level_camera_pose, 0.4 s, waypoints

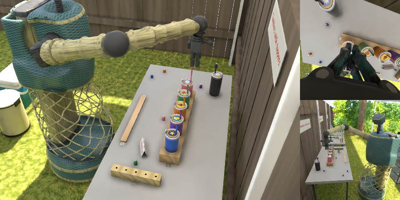R 247 858 1384, 0 100 0, -28 0 -96, 6. Base. Camera 1147, 0 63 78, 100 1 0
R562714596500600500472500404006 B500500500

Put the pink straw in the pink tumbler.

R562730596500600500472500404004
